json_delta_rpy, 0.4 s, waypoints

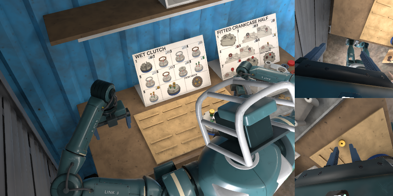R 464 -368 63, 0 0 -100, -93 36 0, 33. L 336 319 337, 0 -1 -100, 0 -100 1, 110. Base. Camera -271 389 1126, 65 -23 -73, -39 -92 -6

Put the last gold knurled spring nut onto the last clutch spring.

{"right": {"position": {"x": 3.6, "y": -6.5, "z": -6.1}, "rotation": {"roll": -0.4, "pitch": -0.2, "yaw": 11.8}}, "left": {"position": {"x": -0.1, "y": -0.6, "z": 0.4}, "rotation": {"roll": 0.4, "pitch": 0.2, "yaw": 0.0}}, "base": {"forward": -0.8, "left": -0.1, "turn_left": 0.0}}
